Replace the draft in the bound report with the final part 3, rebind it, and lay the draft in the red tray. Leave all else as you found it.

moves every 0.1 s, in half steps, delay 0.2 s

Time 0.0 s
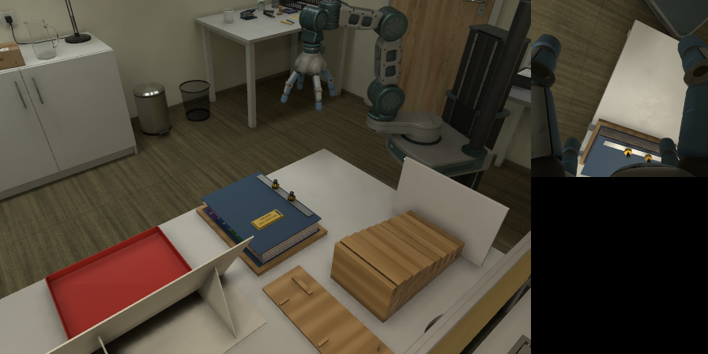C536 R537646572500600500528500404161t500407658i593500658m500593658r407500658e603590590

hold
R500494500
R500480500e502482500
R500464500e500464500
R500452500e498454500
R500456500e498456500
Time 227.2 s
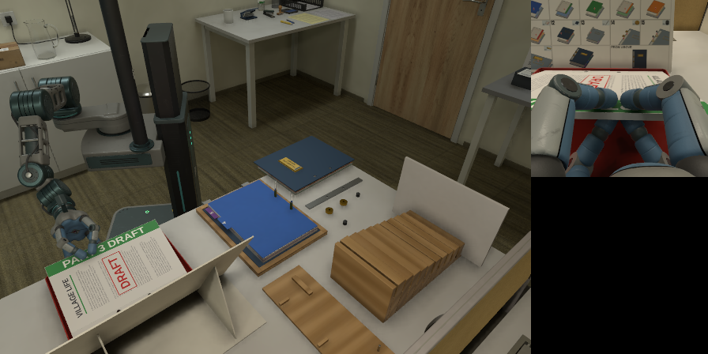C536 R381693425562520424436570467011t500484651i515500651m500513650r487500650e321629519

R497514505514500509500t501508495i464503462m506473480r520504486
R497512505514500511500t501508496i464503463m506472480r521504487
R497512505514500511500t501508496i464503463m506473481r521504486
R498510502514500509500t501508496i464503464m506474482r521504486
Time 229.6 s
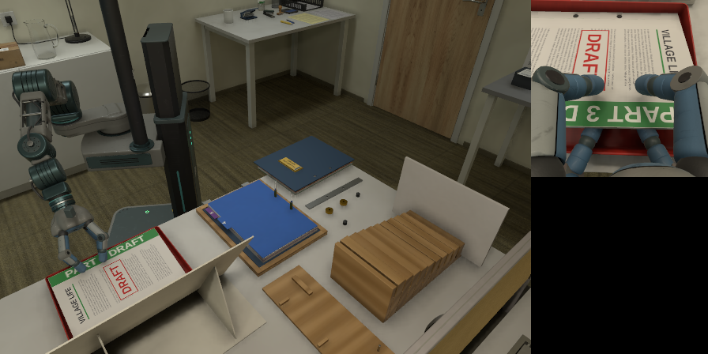C536 R381698425542574448412547496065t500462656i538500656m500546657r455500657e330613516

R495502505517500513500m500499500r501500500
R495500507514500511500m500495500r504500500
R496502509512500510500m500491500r508500500
R495500507507500507500m500491500r509500500
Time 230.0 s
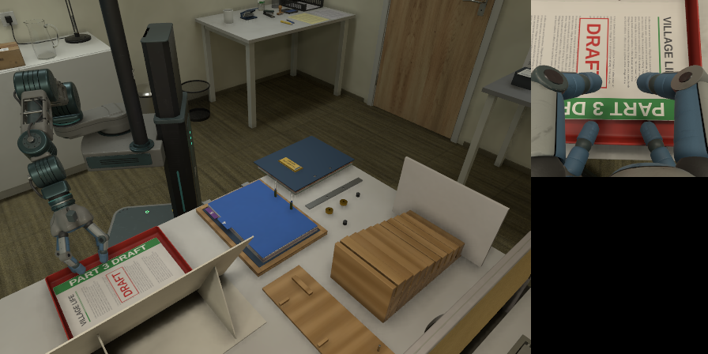C536 R380699426535584458408539501073t500460657i540500657m500552658r449500658e333612514

R495496507m500492500r509500500
R497496505r505500500
hold
hold
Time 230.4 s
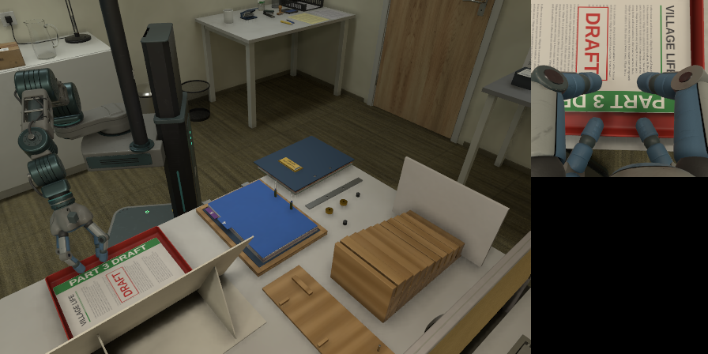C536 R379699427532587461406535503064t500460657i540500657m500542658r459500658e334611513

hold
R500494500
R500488500
R500478500
R500466500
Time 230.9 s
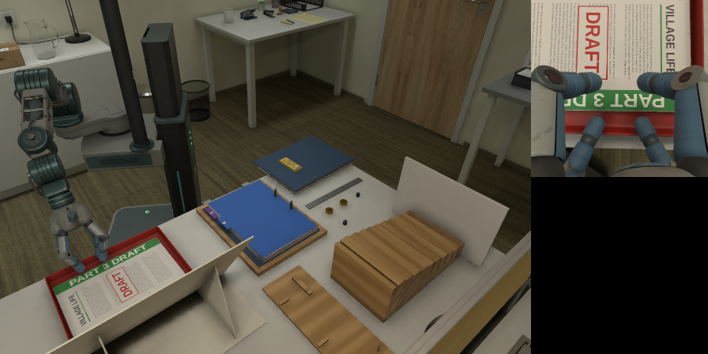C536 R378698428532587461406535503062t500460657i540500657m500541658r460500658e334611513

R500448500
R500434502
R500430502
R500434500
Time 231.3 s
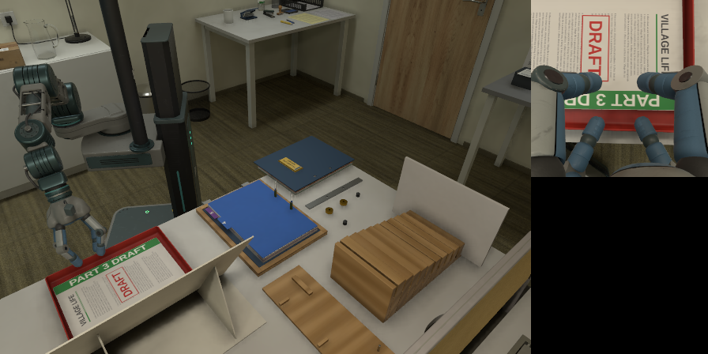C536 R378691428532587461407535503062t500460657i540500657m500541658r460500658e333608515

R500450498
R500466500
R500484500
hold
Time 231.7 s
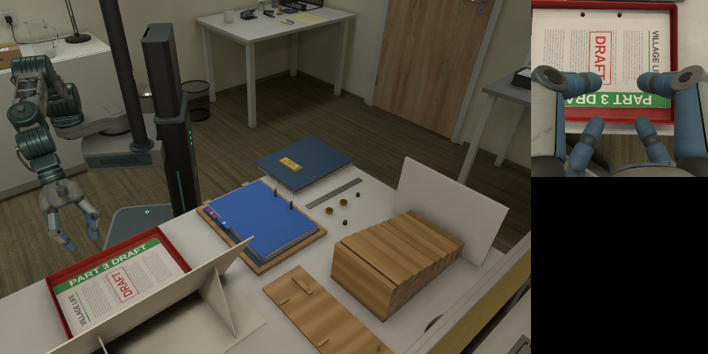C536 R378678428532587461406535503062t500460657i540500657m500541658r460500658e333603518

hold
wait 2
R500496500
R500484500e498488502
R500466500e498472502
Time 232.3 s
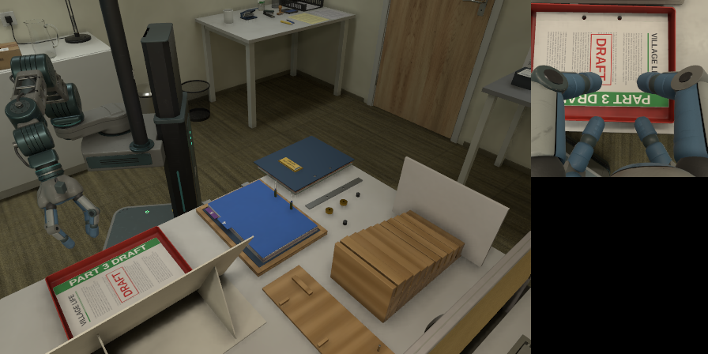C536 R378676428532587461406535503062t500460657i540500657m500541658r460500658e332602518

R500450502e498460502
R500452500e498458502
R500456500e500458500
R500460500e500458500
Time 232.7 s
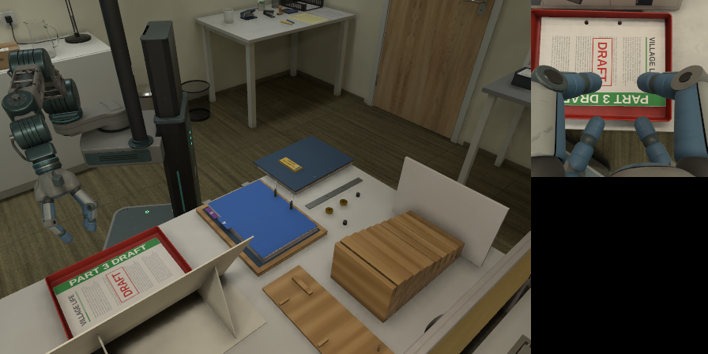C536 R378670428532587461406535503062t500460657i540500657m500541658r460500658e332598518

R500456502e500456502
R498460502e498460502
R500468500e500464500
R500482500e501474496
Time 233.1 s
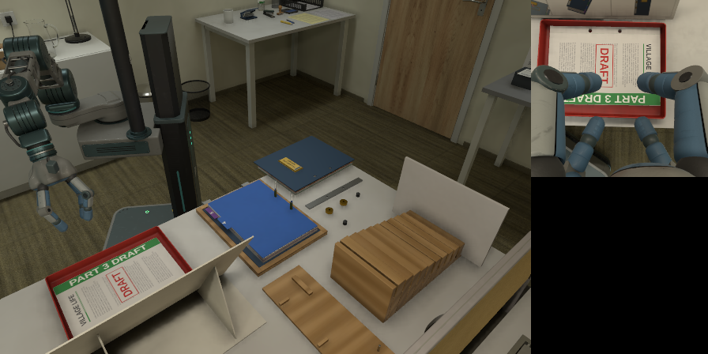C536 R378660428532587461406535503062t500460657i540500657m500541658r460500658e332588518

hold
hold
hold
hold
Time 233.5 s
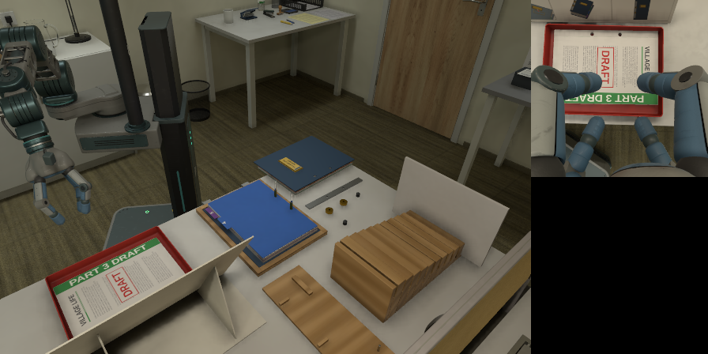C536 R378656428532587461406535503062t500460657i540500657m500541658r460500658e332583518

R498496511500502500500t500502500i498500500m500497500r503500500
R497492525502504502500t500505500i495500500m500494500r506500500
R495486548505506505500
R493480569509508506500t500503499i495500499m500494498r506500498
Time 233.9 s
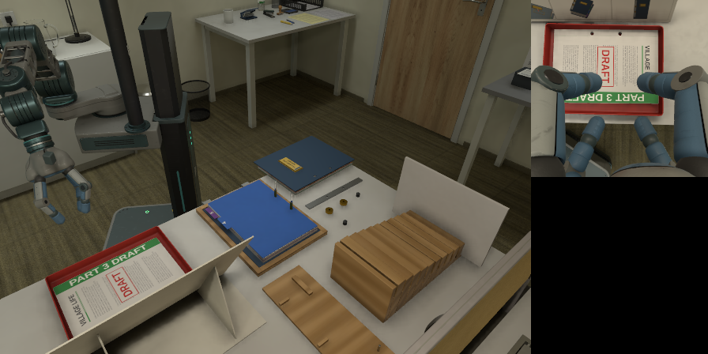C536 R378656429531587461406535504060t500461657i540500657m500539658r461500658e332583519

R489474588512510508500t500513495i480500493m500480492r521500492
R486472598514512511500t500501500i499500500m500499500r500500499
R486470605519516513500m500503501r496500501
R486468605521518512500m500510504
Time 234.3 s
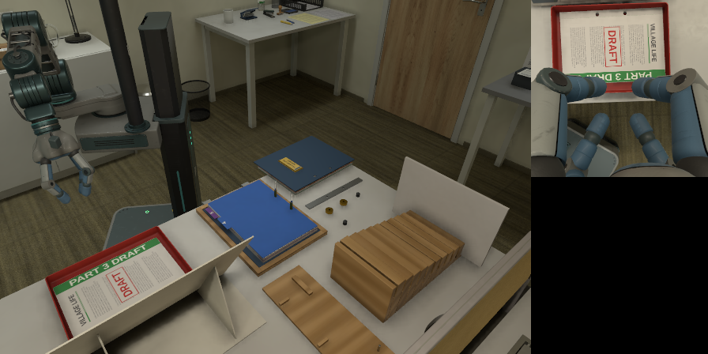C536 R376652444525590465405530512038t500470655i528500655m500527654r474500655e331576529

R487470602523516514500
R489472600525512515500r498500501
R495476591527504515500
R499480578527496515500
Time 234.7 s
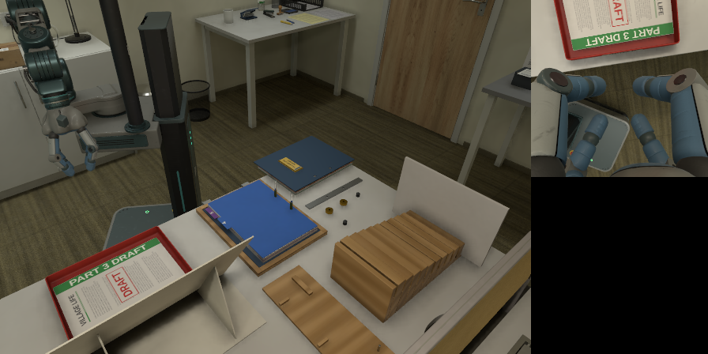C536 R373646466513596476405519526050t500466657i534500657m500534657r466500657e329568542

R503486556523484514500
R503490538516472511500
R502496522512464508500
R503498514509462504500
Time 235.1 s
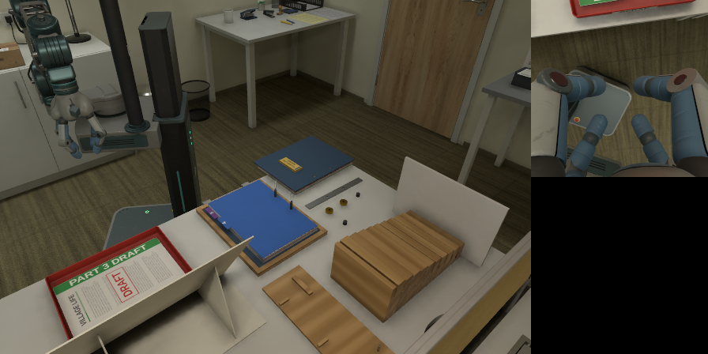C536 R372642481504600492403506522050t500466657i534500657m500535658r465500657e330566546

R503500507505462503500
R501498506503462504500
R501498506503462504500
R502500502503462504500
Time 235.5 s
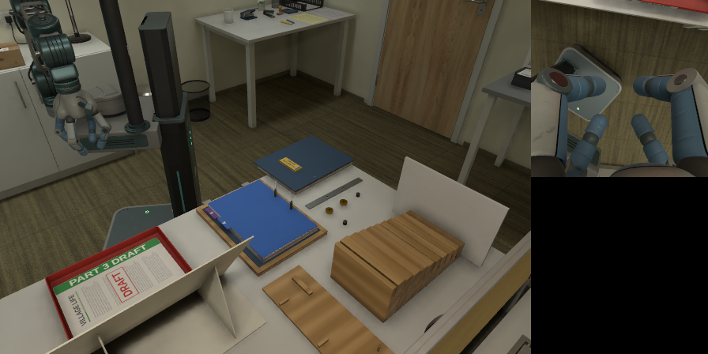C536 R373642484502600497400502495050t500466657i534500657m500535658r465500657e331566545

R502500500503460504500
R504500499502460502500
R506500499500462500500
R506500497500462500500
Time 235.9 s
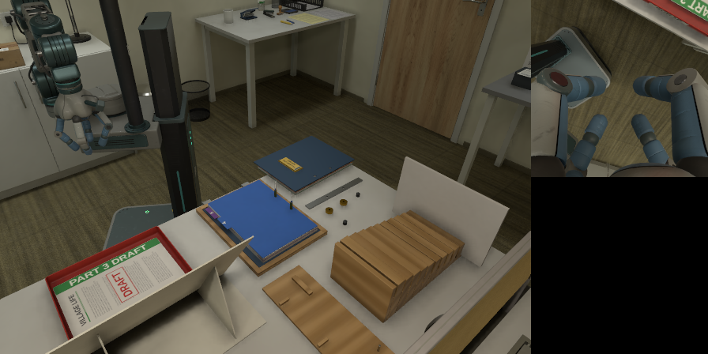C536 R373641484500600500406500467050t500466657i534500657m500535658r465500657e332566544

R505500495500462500500
R507500495500462500500
R507500495500462500500
R505498495500460502500
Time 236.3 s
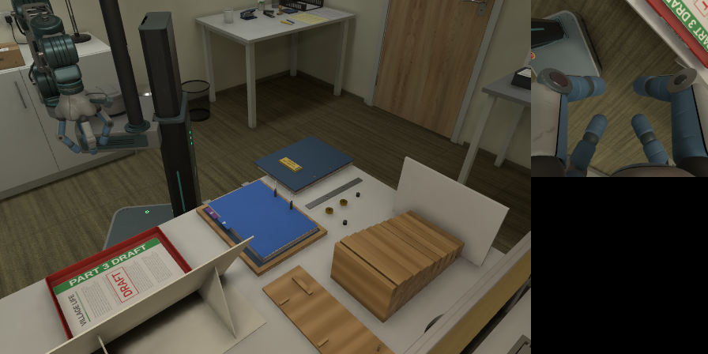C536 R374642483500600500419500442050t500466657i534500657m500535658r465500657e333567542

R505500495500460502500
R507500495500462500500
R507500495500462500500
R507500493500462500500
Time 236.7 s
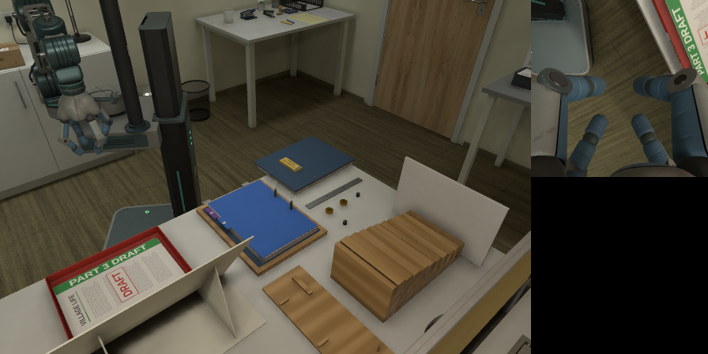C536 R375642482500600500439500421050t500466657i534500657m500535658r465500657e334567541

R507500493500462500500
R507500493498462500500
R507498493498462500500
R509498492500460500500
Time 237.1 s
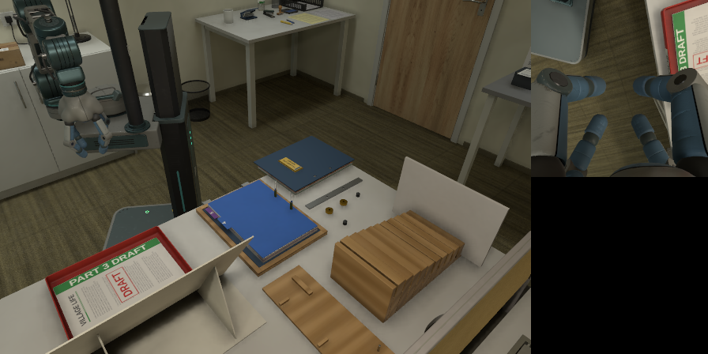C536 R377642481500600500463500407050t500466657i534500657m500535658r465500657e336568539

R509500492500460500500
R509502492500462500500
R507500493500462500500
R507500493500462500500
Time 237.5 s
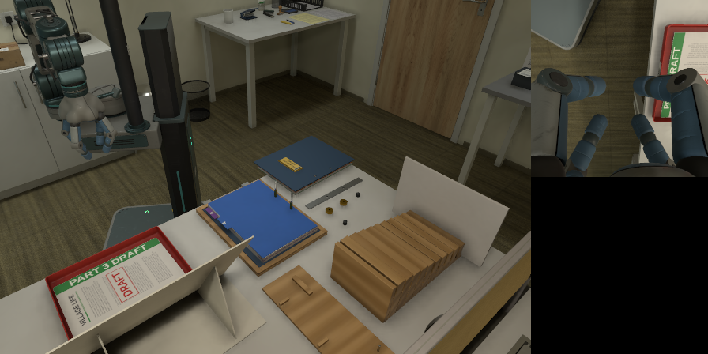C536 R379642479500600500491500400050t500466657i534500657m500535658r465500657e337568538

R507500493500462500500
R509500492500462500500
R509500492500460500500
R508500490500460500500
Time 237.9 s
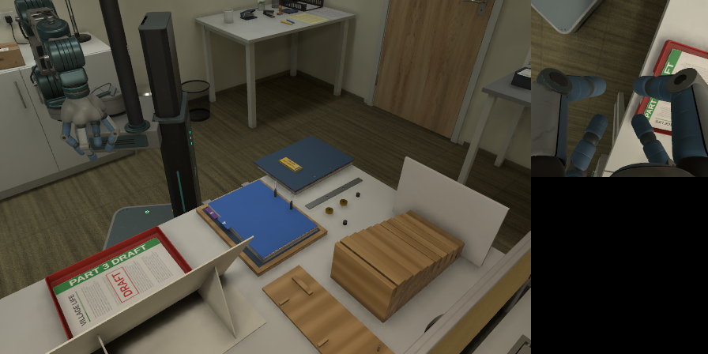C536 R380642477500600500519500402050t500466657i534500657m500535658r465500657e338569536

R508498490500462500500
R508498490500462500500
R508500490500462500500
R508500490500462500500
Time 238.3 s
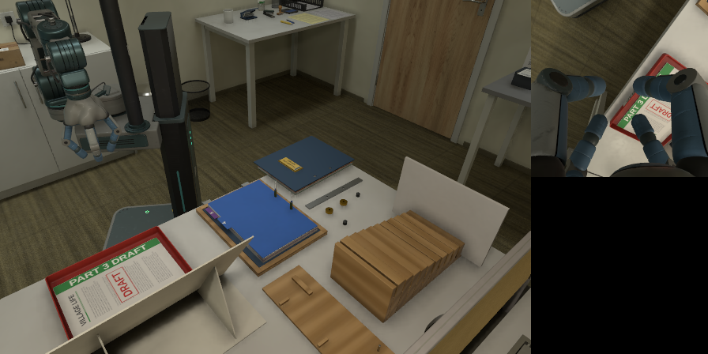C536 R382641475500600500546500411050t500466657i534500657m500535658r465500657e340570534

R508500488498462500500
R510500488498460500500
R510500488500460500500e509512486
R510500488500462500500e509512486
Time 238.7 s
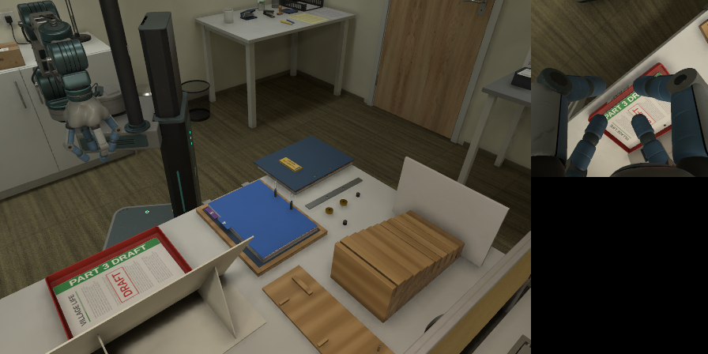C536 R384641473500600500569500428050t500466657i534500657m500535658r465500657e342571532

R508500488500466500500e508510488
R508500490500472500500
R505500493500480500500
R504500497500486500500
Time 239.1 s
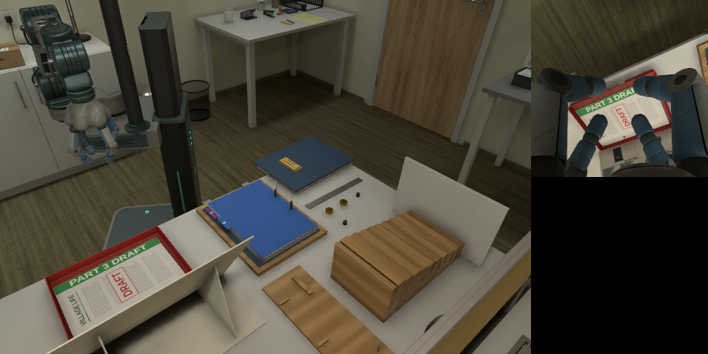C536 R386641470500600500586500449050t500466657i534500657m500535658r465500657e344573530

R502500500
hold
hold
B499500502
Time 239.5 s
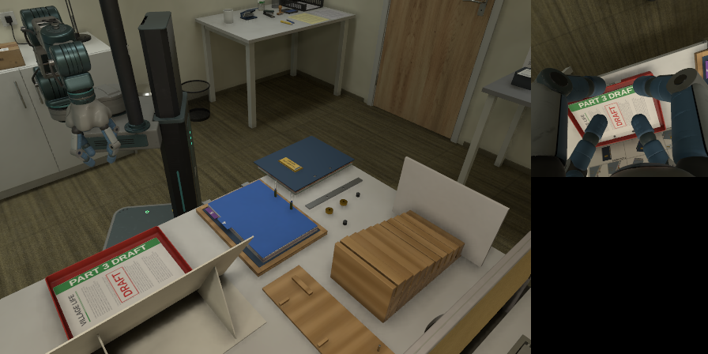C536 R386642470500600500590500456050t500466657i534500657m500535658r465500657e344574528

B495500510
B489500521
B483499533
R504500501 B477499543
B472499551
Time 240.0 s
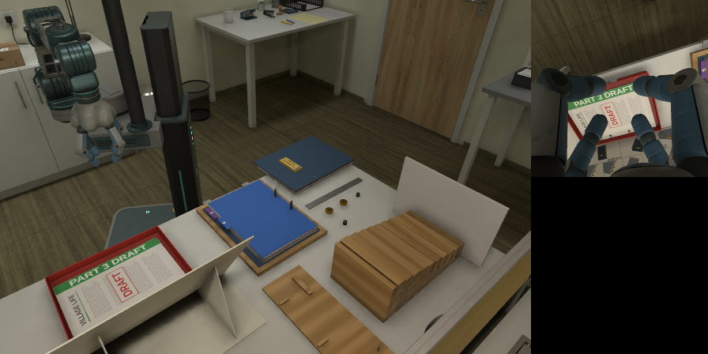C536 R392641470500600500591500458050t500466657i534500657m500535658r465500657e348574528

B468498558
R502498502 B464498567
B461497571
R502500502 B459497575
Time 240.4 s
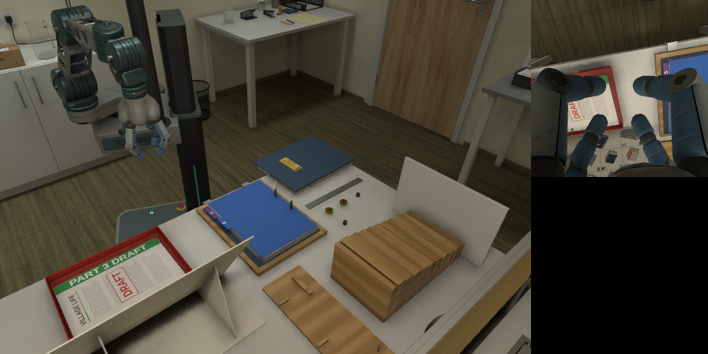C536 R421642478500600500596500473050t500466657i534500657m500535658r465500657e370574529

B458497578
B457497578
B457497579
B457497577
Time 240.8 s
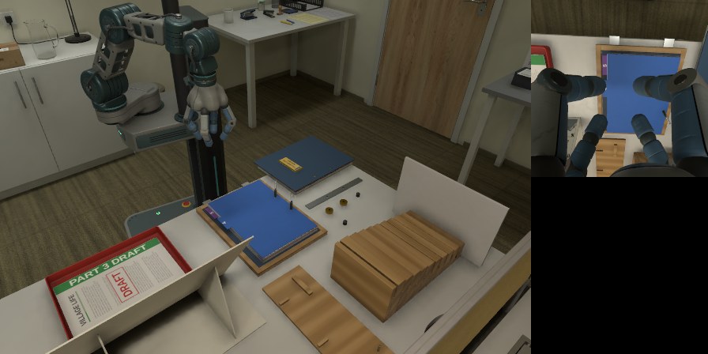C536 R464642498500600500600500495050t500466657i534500657m500535658r465500657e402574535

B459497574
B462497568
B466498562
B470498553
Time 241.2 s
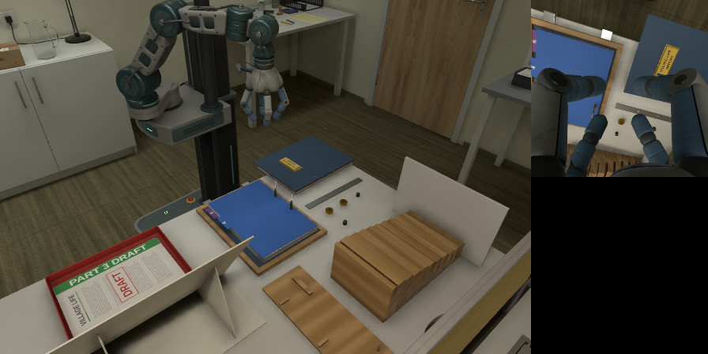C536 R502642528500600500598500518050t500466657i534500657m500535658r465500657e433574550

B474498546
R498498498 B479499537
B485499525
B491499515
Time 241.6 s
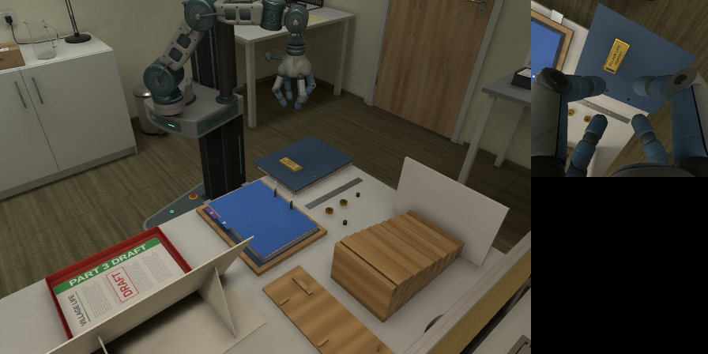C536 R524642555500600500594500535050t500466657i534500657m500535658r465500657e452574565

R497500494
R497500496 B497499499
B493499493
B488499487
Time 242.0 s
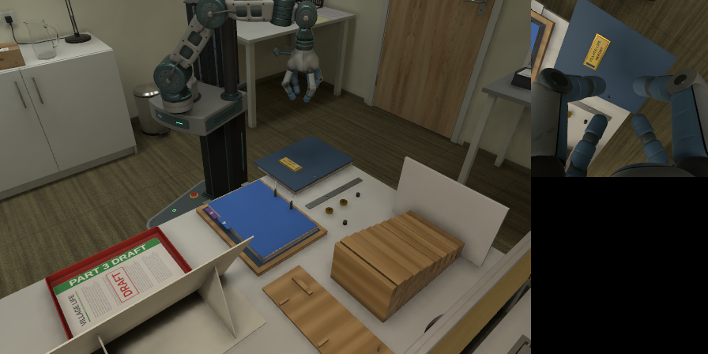C536 R530641564500600500592500540050t500466657i534500657m500535658r465500657e458574570

B482500481
B477500474
B473500469
R500500500 B468501464
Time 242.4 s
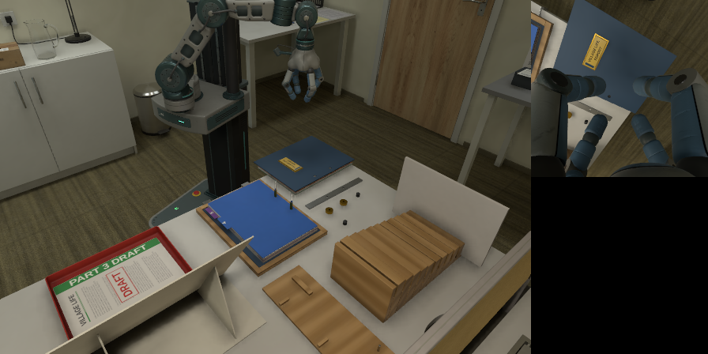C536 R530641565500600500593500537050t500466657i534500657m500535658r465500657e459574573

B463501458
B459502454
B455502450
B450503446
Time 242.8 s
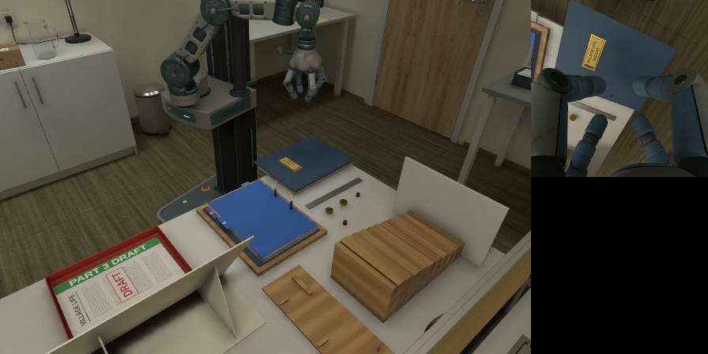C536 R532641566500600500596500528050t500466657i534500657m500535658r465500657e462574581

B446503443
R500500500 B443504440
B440504437
B437504435
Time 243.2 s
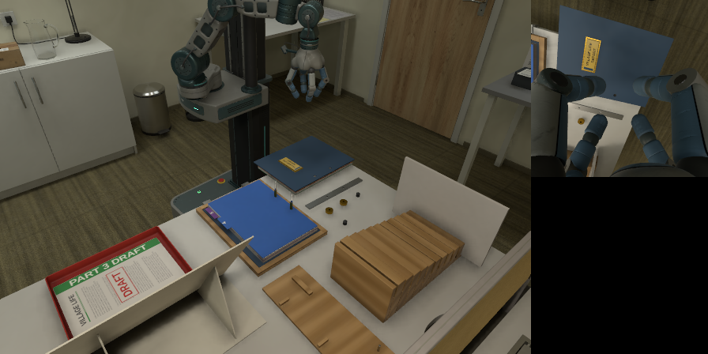C536 R535641566500600500599500511050t500466657i534500657m500535658r465500657e469574595

B435505433
B432505431
B430505430
B429506430
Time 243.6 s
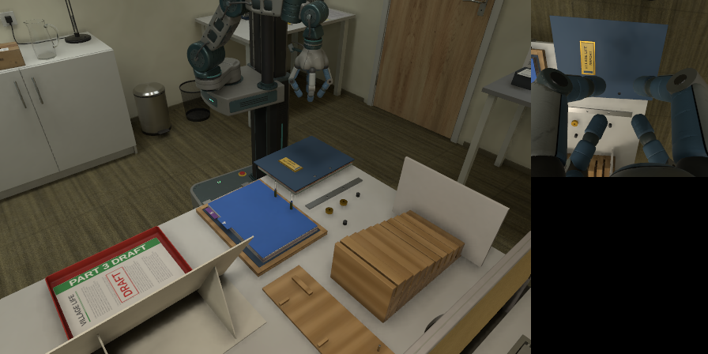C536 R537641566500600500600500494050t500466657i534500657m500535658r465500657e476574605

B427506427
B426506428
B426506428
B426506427
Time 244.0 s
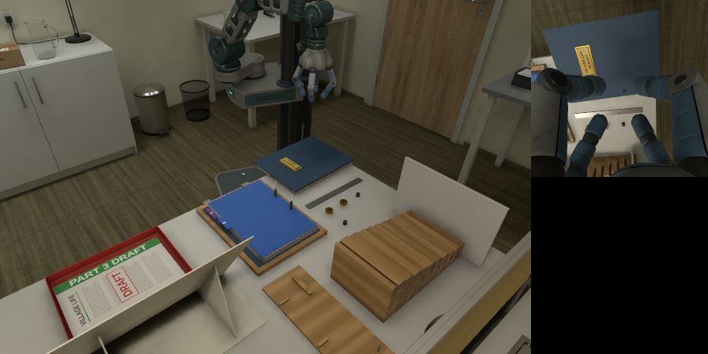C536 R540641566500600500596500472050t500466657i534500657m500535658r465500657e490574617

R498500500 B426506428
B426506428
B426506429
B428505430
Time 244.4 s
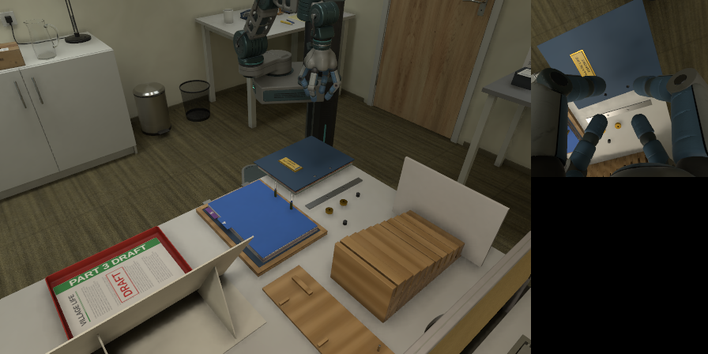C536 R545641565500600500587500451050t500466657i534500657m500535658r465500657e507573626

B430505431
B431505431
B433505433
B436505437
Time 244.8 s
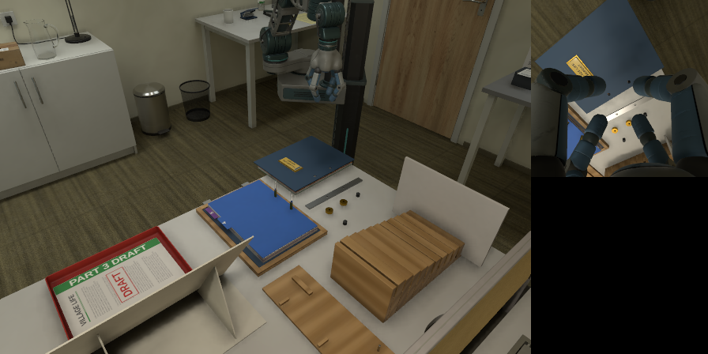C536 R549641563500600500572500431050t500466657i534500657m500535658r465500657e529573632

B439504441
B442504445
B445504448
R500500500 B448503451
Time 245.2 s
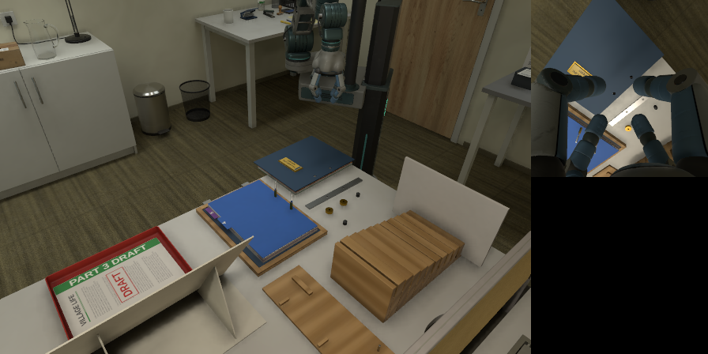C536 R551641560500600500557500418050t500466657i534500657m500535658r465500657e545573632

B452503457
B456502460
B461502465
R500500500 B465502470
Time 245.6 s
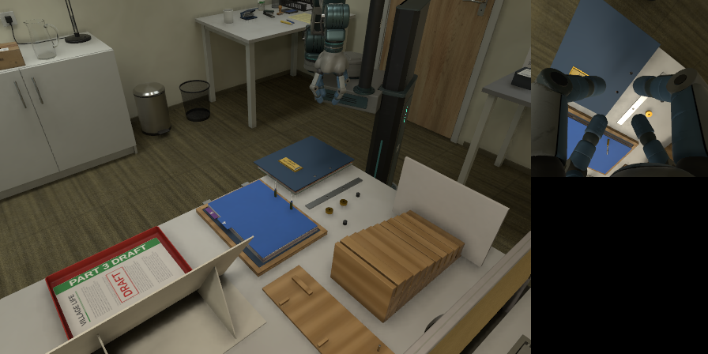C536 R553641558500600500545500411050t500466657i534500657m500535658r465500657e555573630

B470501474
B474501480
B479501484
R500500500 B484500488
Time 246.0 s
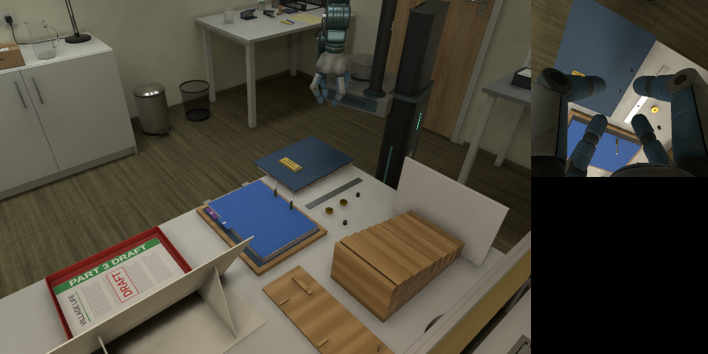C536 R554641557500600500534500406050t500466657i534500657m500535658r465500657e564574628

B490500493
B494500496
B497500497
B495500496
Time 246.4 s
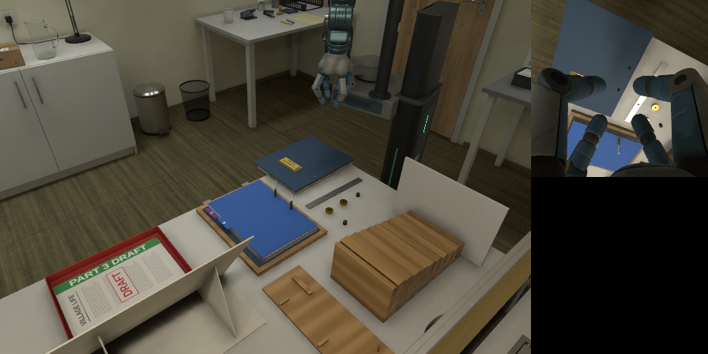C536 R555642555500600500531500405050t500466657i534500657m500535658r465500657e569574626

B489500494
B482500492
B475500493
B469500492
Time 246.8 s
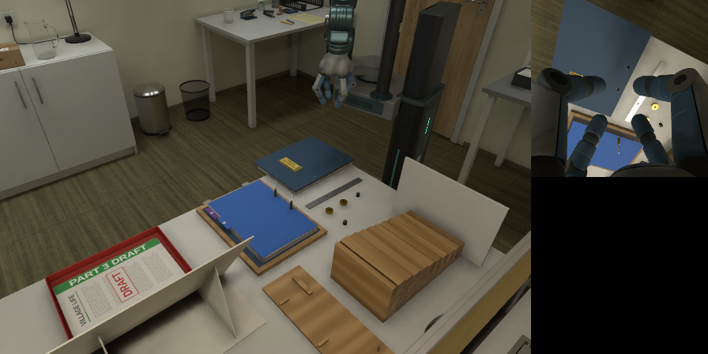C536 R556642554500600500529500404050t500466657i534500657m500535658r465500657e570574625

B463500491
B457500489
B452500486
B447501483
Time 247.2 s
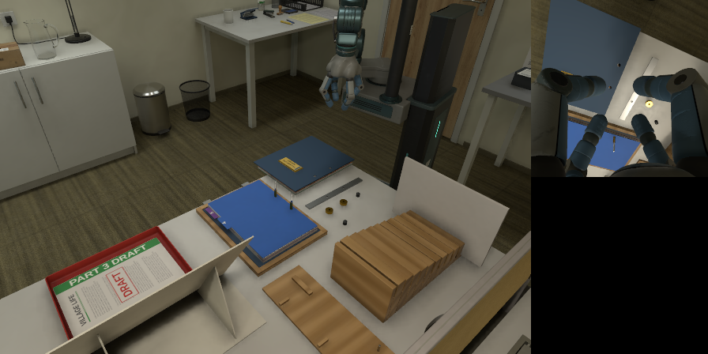C536 R562642548500600500526500403050t500466657i534500657m500535658r465500657e579574618

B443501481
B439501481
B436501480
B433501477
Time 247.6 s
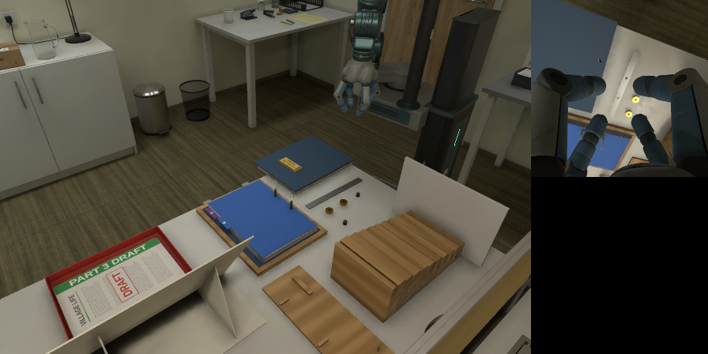C536 R573642537500600500520500402050t500466657i534500657m500535658r465500657e594574606

B430501476
B429501475
B428501474
B427501473
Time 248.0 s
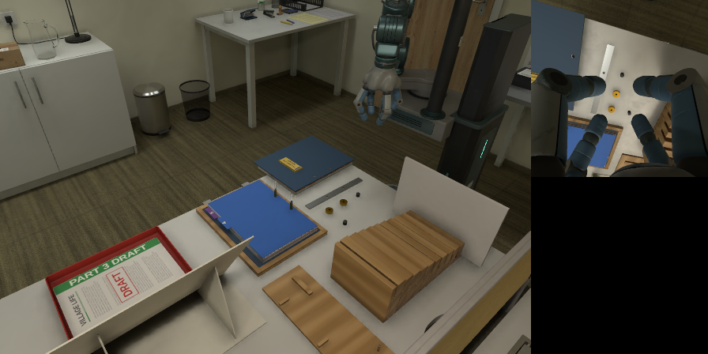C536 R588642519500600500513500401050t500466657i534500657m500535658r465500657e617574584

B427502473
B428502473
B430501475
B432501477
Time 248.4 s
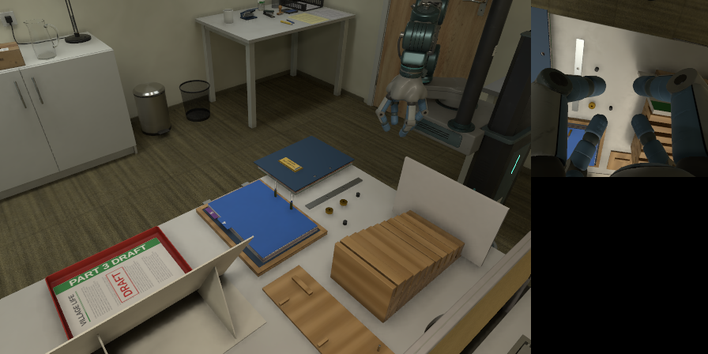C536 R599642504500600500506500400050t500466657i534500657m500535658r465500657e630574569

B434501476
B437501476
B441501478
B445501479
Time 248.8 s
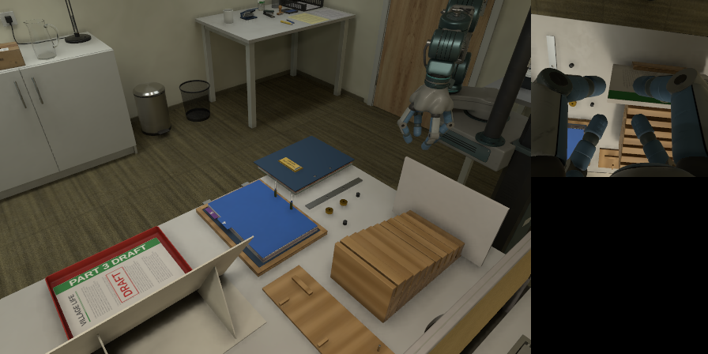C536 R610642486500600500498500400050t500466657i534500657m500535658r465500657e646574549

B449501481
B454501484
B460501486
B466501489
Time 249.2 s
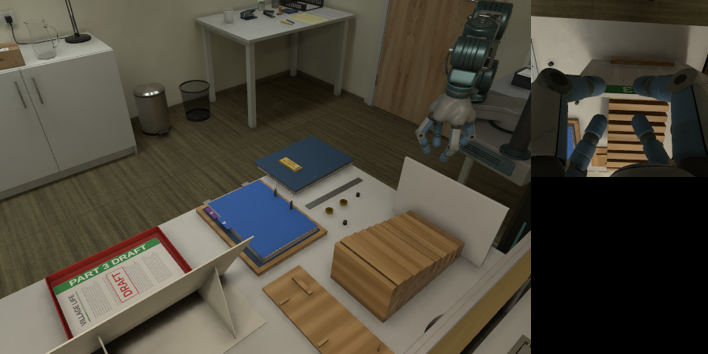C536 R618642471500600500492500400050t500466657i534500657m500535658r465500657e657574532

B472500491
B478500494
B485500494
B492500495
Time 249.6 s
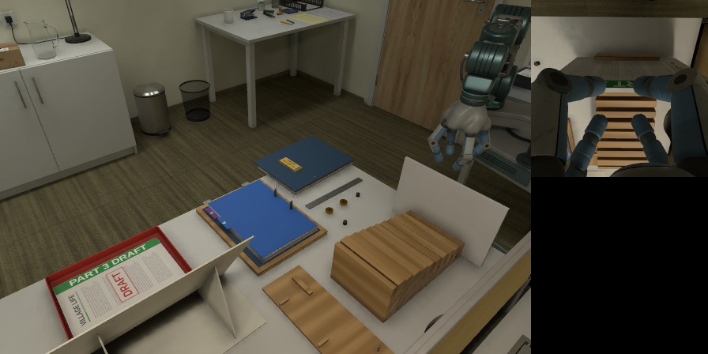C536 R623642462500600500488500401050t500466657i534500657m500535658r465500657e664574521

hold
hold
hold
hold
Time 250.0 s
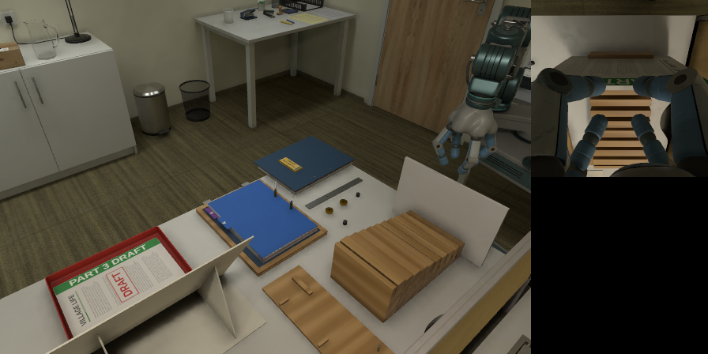C536 R624642459500600500487500401050t500466657i534500657m500535658r465500657e666574517

R500506500t500503500i497500500m500497500r503500500 B500500500
R500512498t500508498i488500496m500487496r512500496
R501524496t500503500i497500500m500497500r503500500
R501532494t500511496i482500493m500481493r518500493
